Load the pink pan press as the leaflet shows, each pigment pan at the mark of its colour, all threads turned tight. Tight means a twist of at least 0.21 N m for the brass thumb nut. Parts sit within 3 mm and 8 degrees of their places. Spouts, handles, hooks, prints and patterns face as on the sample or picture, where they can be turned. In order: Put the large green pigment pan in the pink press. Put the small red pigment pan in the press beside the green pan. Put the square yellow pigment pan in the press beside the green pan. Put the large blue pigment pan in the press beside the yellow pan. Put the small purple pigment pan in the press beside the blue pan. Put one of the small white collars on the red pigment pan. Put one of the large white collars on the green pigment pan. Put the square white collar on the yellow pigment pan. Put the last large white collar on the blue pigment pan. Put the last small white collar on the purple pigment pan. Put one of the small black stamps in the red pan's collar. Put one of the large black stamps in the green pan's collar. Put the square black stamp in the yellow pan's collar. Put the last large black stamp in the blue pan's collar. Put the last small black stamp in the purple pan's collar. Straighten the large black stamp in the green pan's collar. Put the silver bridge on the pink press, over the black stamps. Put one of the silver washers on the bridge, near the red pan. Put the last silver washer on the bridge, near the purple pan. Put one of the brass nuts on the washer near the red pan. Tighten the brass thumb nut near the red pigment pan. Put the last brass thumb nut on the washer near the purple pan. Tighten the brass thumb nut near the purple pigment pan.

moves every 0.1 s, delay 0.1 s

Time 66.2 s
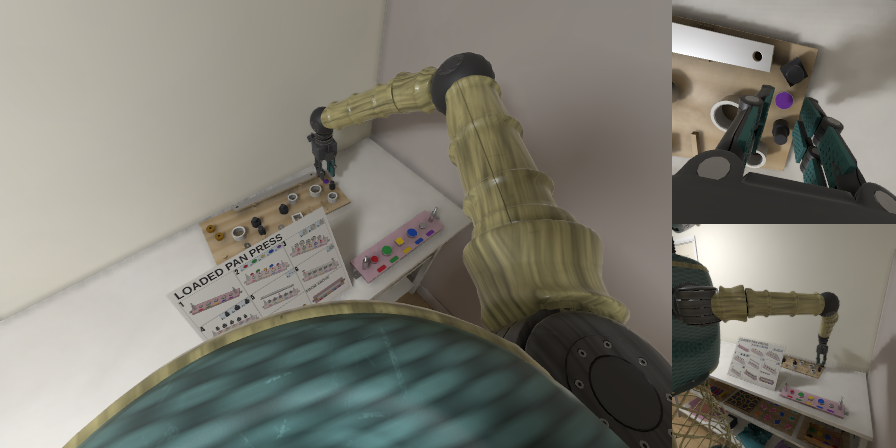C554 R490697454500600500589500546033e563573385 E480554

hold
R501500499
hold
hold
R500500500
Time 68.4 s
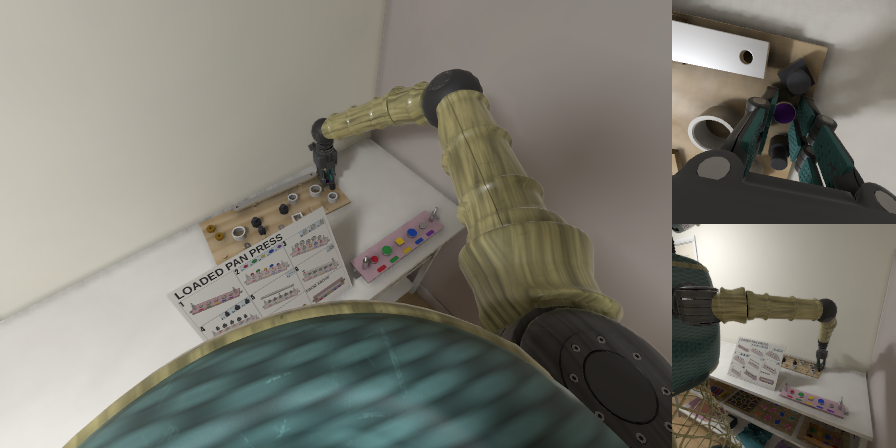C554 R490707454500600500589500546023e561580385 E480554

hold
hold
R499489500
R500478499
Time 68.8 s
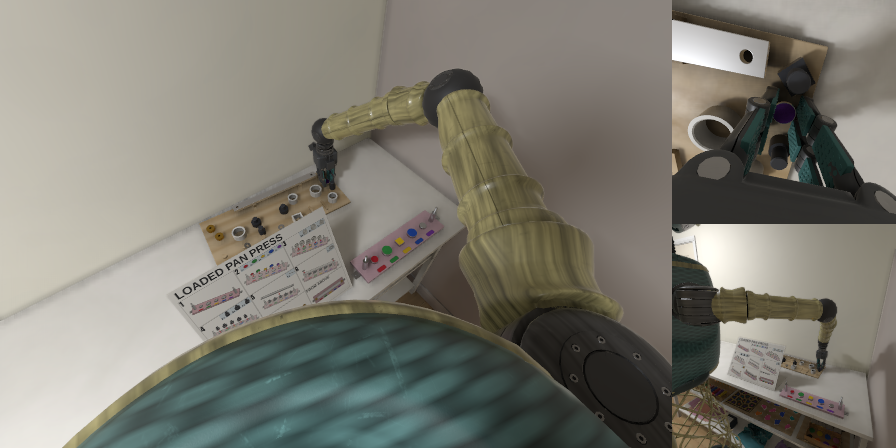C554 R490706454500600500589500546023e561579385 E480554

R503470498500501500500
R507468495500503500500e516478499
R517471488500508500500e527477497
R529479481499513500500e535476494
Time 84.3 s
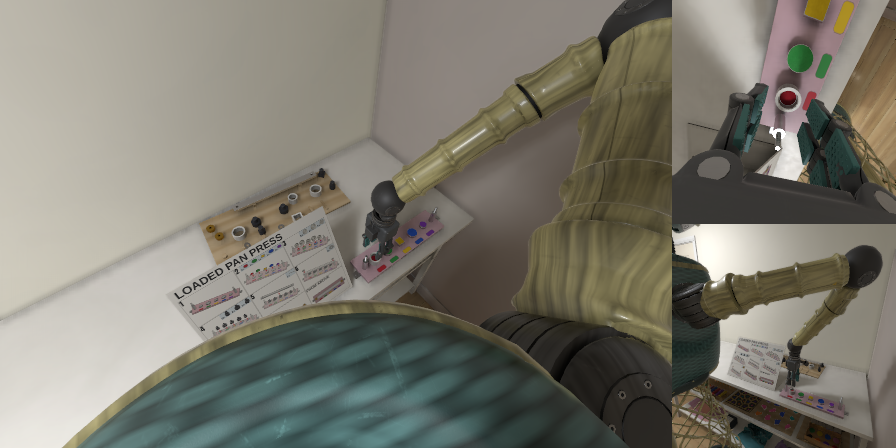C554 R531686365499600500561501420046e613540365 E480554

R473490539e473490511
R470497543500500499509e468498515
R469502545e466504517
R469505544e468507516
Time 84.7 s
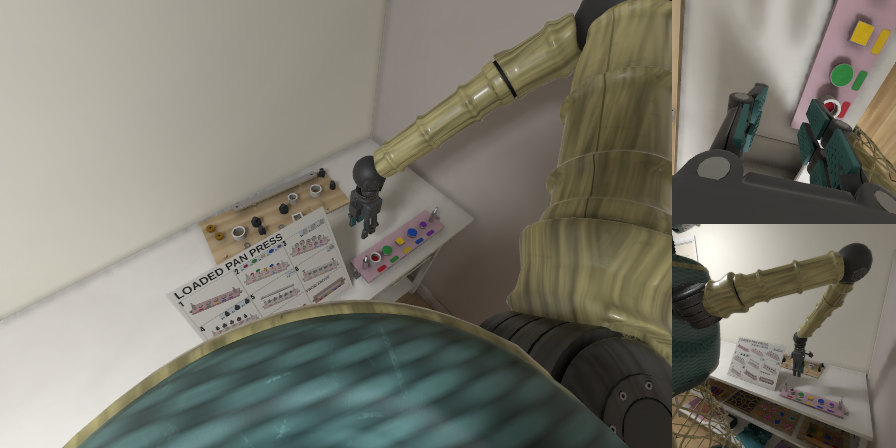C554 R519683383500600500561500420055e601538370 E480554

R469506545e469509515
R469506544e470513514
R470505545e471515513
R470505545e472516512
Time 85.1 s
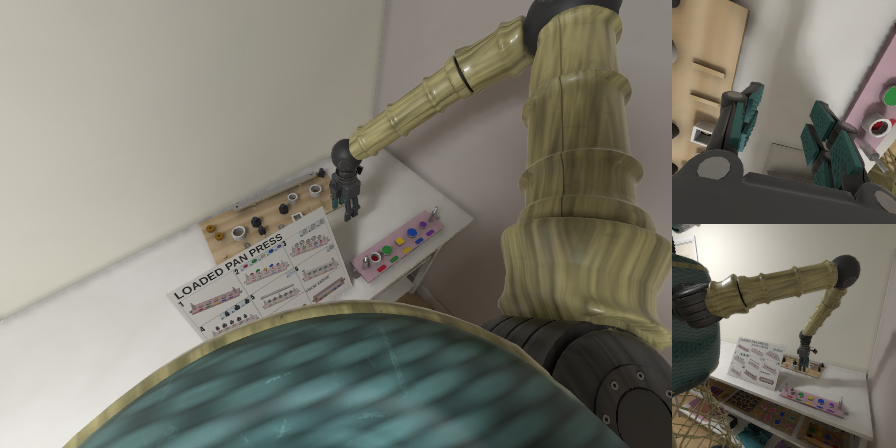C554 R505686403500600500561500420055e587543377 E480554

R470506544e470518512
R469507545e470519511
R470507545e469521510
R471508543e468522509
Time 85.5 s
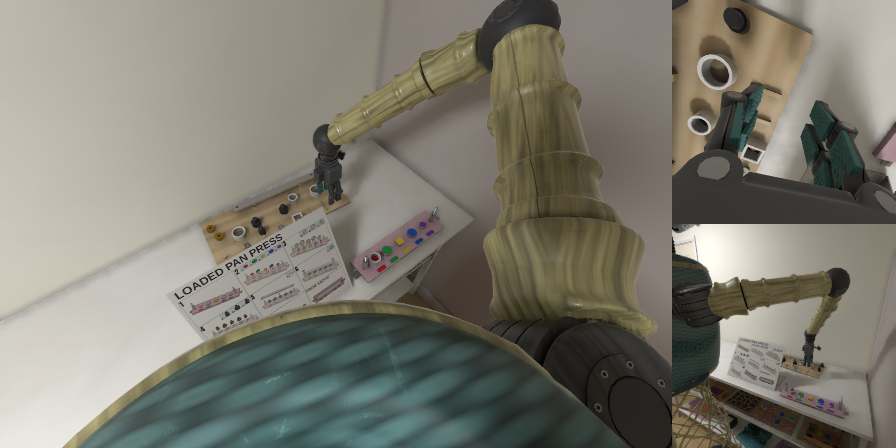C554 R491689422500600499561500421055e573552382 E480554

R471511543e468526508
R475515537e470528507
R484518524
R493515513501500500500
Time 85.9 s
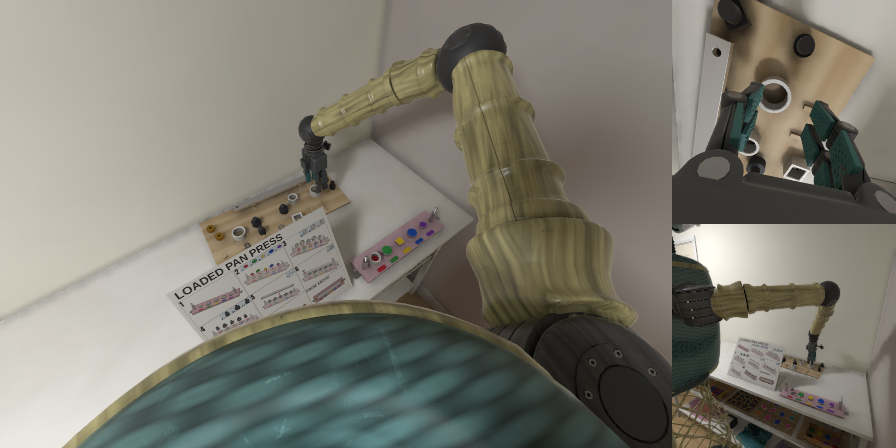C554 R480695437500600499561500421055e560564385 E480554

R498507504
hold
hold
hold
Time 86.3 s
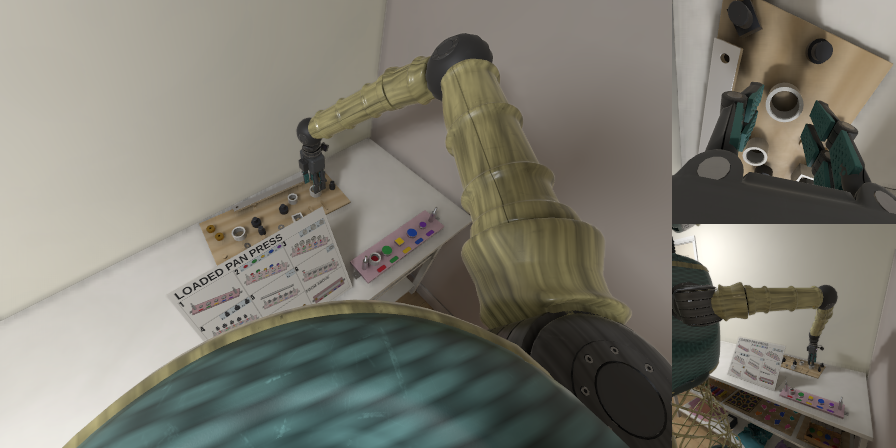C554 R480697439500600500561500421055e559565385 E480554

hold
hold
R501500500
hold
hold
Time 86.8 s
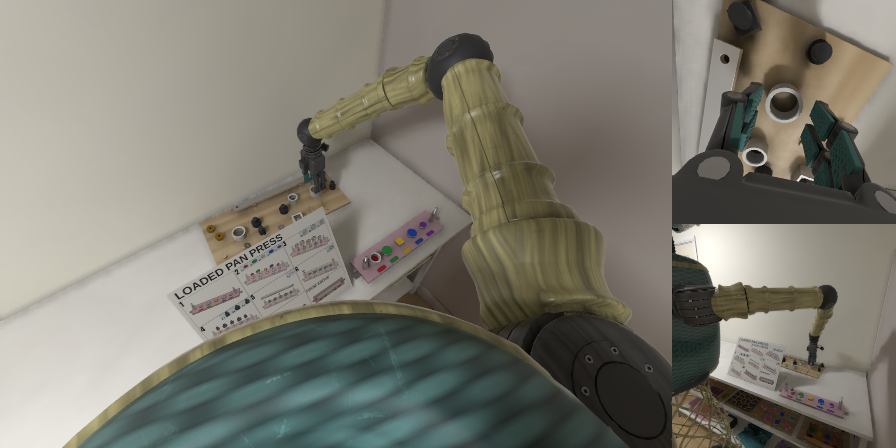C554 R480697439500600500561500421055e559565385 E480554

hold
R500504499
R500509499
R500513500
R500514500
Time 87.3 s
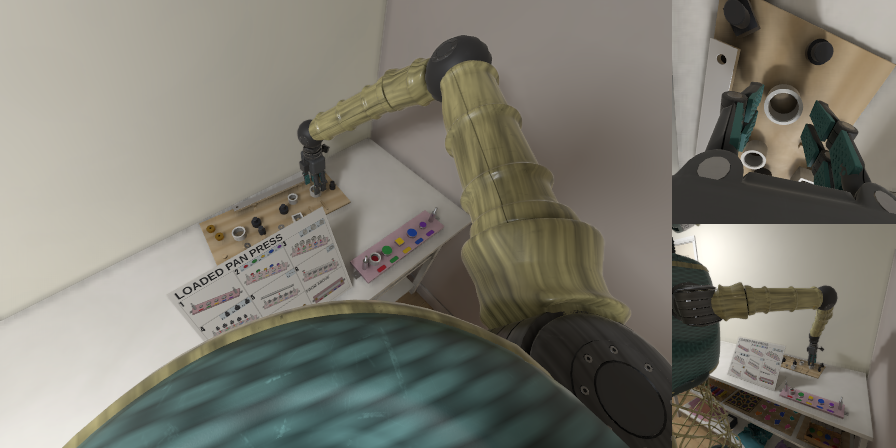C554 R480700439500600500561500421055e558567385 E480554

R500512499
R499507499
R499503500
hold
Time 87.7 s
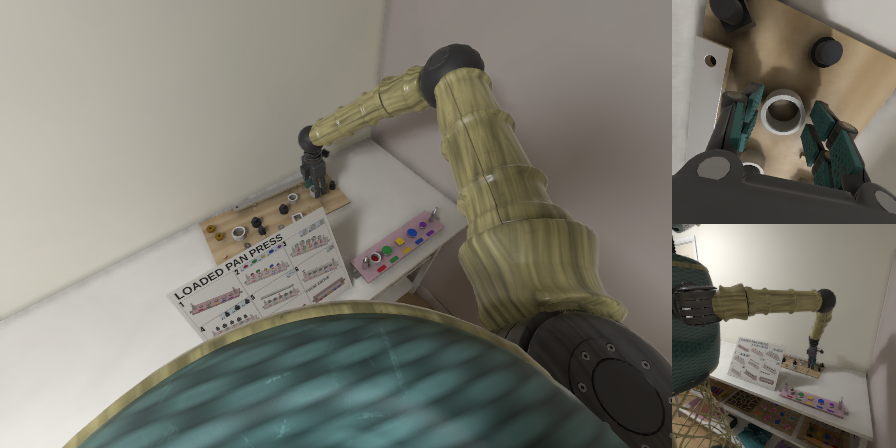C554 R480704439500600500561500421055e557570385 E480554

hold
R500499500500500500486
hold
hold
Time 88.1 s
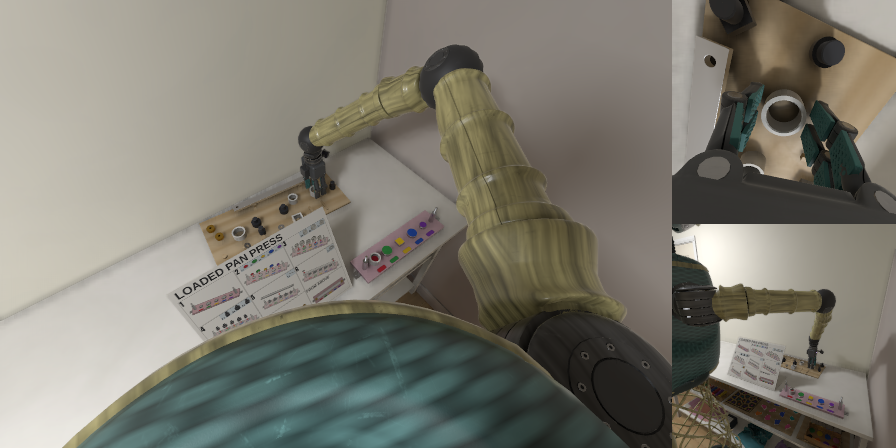C554 R480704439500600500561500421046e557570385 E480554

hold
hold
R500500499500500500493
R500500499500500500504
hold
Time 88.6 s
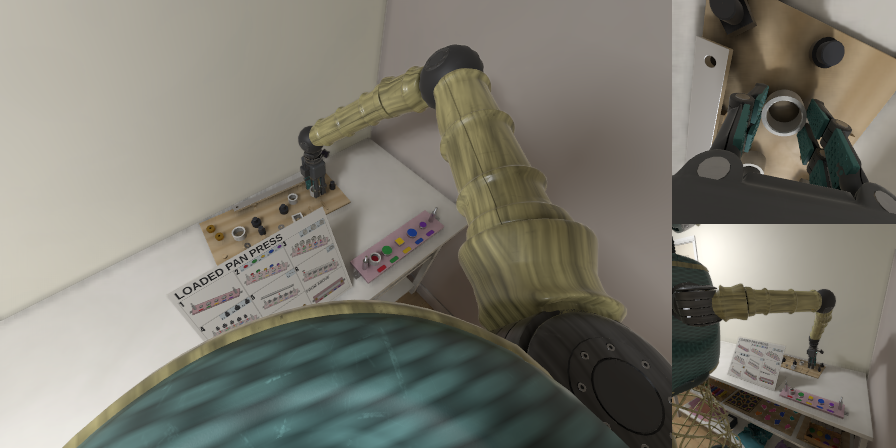C554 R480704439500600500561500421046e557570385 E480554

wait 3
R502492497e505495500
R506484493e512487499
R516483482e522479497
R527487470e531476495
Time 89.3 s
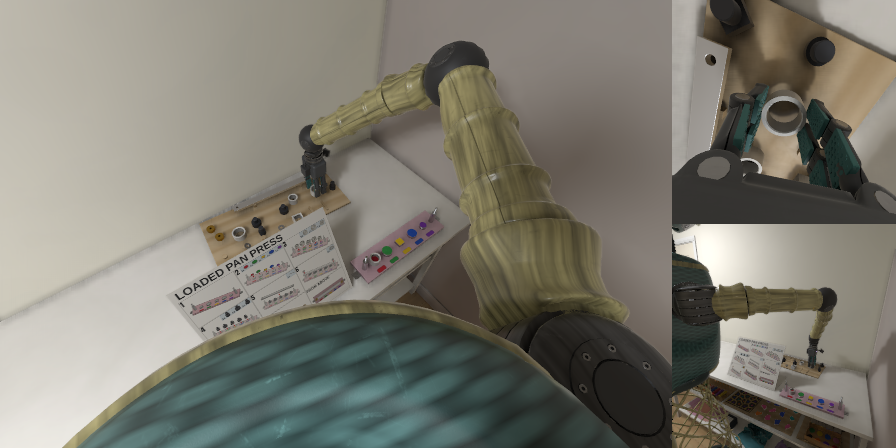C554 R482700437500600500561500421046e562565385 E480554

R533491464e534477494
R536494462e536478492
R537497460e535480491
R536497460e534483490
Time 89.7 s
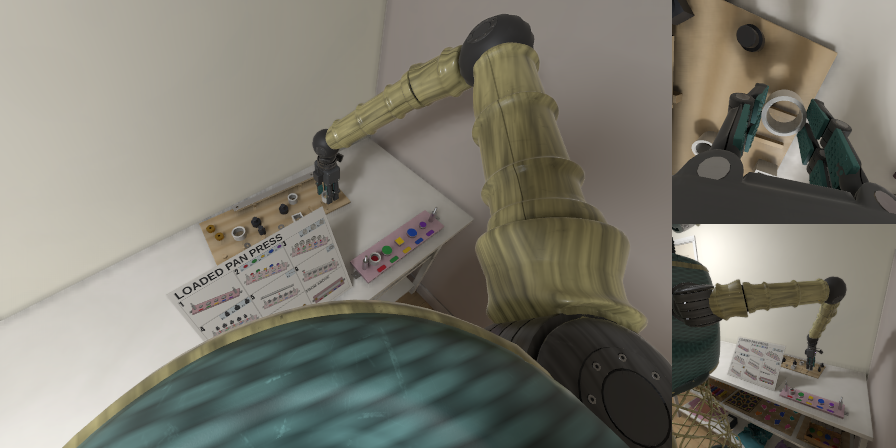C554 R497696421499600501561501420046e577554381 E480554

R537497460e534484489
R537497460e534486488
R537496460e533487487
R536497461e534488486
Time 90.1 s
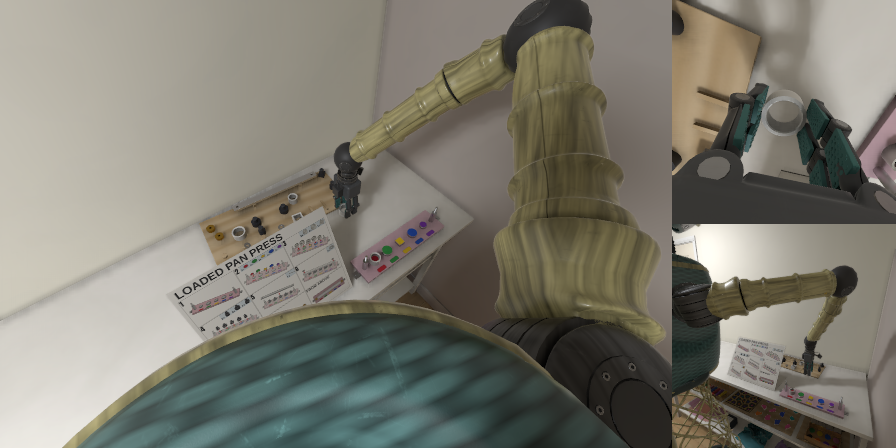C554 R514695404499600501561501421046e592547376 E480554

R536497461e534490485
R537497460e536492483
R536497461e536494482
R536498461e535496481
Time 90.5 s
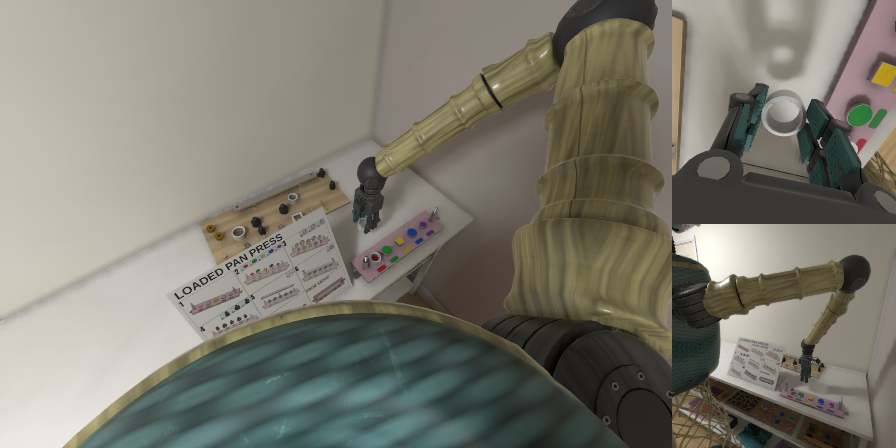C554 R530694386500600500561501421046e609544369 E480554

R533501463e535500481
R529506468
R519511479
R509514490
